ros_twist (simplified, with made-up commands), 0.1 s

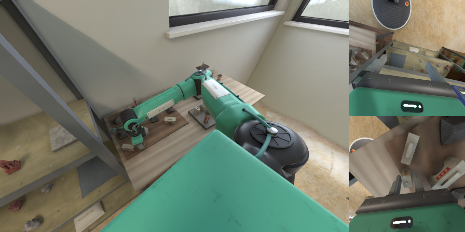R 471 -117 898, 0 0 -100, 95 -33 0, 32. L 316 280 1222, 0 0 -100, 0 100 0, 110. Base. Head -41 48. Camera 114 -51 1480, 50 -44 -75, -66 -75 0

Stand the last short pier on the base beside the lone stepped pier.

right_twist: {linear: {x: 0.000, y: 0.000, z: 0.000}, angular: {x: 0.00, y: 0.00, z: 0.00}}
right_gripper: {position: 0.000}
left_twist: {linear: {x: 0.000, y: 0.000, z: 0.000}, angular: {x: 0.00, y: 0.00, z: 0.00}}
left_gripper: {position: 0.110}
cmd_vel: {linear: {x: 0.000, y: 0.000}, angular: {z: 0.00}}
head: {pan: 0.00, tilt: 0.00}
